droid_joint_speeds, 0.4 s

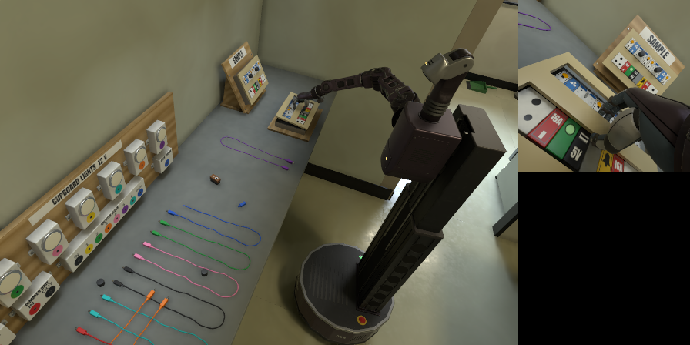R joints 47 81 -77 68 115 -17 -22, 461 -552 71, 13 0 -99, 98 -15 13, 25, tips 13 21 104, 20 59 106, 6 59 105, -9 36 47, -18 35 43. Torso joints 743. Base. Camera 454 966 1026, 8 -71 -70, -97 -21 10

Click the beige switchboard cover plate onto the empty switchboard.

[0.00, -0.04, 0.04, -0.08, 0.06, -0.07, -0.07, 0.87, -0.002, -0.006, 0.002, 0.000, 0.002, 0.000, 0.002, 0.001, 0.002, 0.000, 0.000, 0.000, 0.000, 0.000, 0.000, 0.000, 0.000, 0.000, 0.000]
